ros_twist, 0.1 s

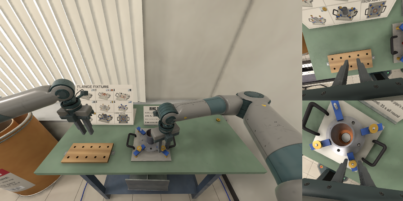R 441 -65 212, 0 0 -100, 36 -93 0, 36. L 485 342 296, 0 0 -100, 0 -100 0, 29. Base. Head 0 35. Camera 143 2 749, 81 0 -58, 0 -100 0

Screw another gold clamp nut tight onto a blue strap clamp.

right_twist: {linear: {x: -0.002, y: -0.003, z: -0.002}, angular: {x: 0.00, y: 0.01, z: 2.06}}
right_gripper: {position: 0.031}
left_twist: {linear: {x: 0.000, y: 0.000, z: 0.000}, angular: {x: 0.00, y: 0.00, z: 0.00}}
left_gripper: {position: 0.029}
cmd_vel: {linear: {x: 0.000, y: 0.000}, angular: {z: 0.00}}
head: {pan: 0.00, tilt: 0.00}
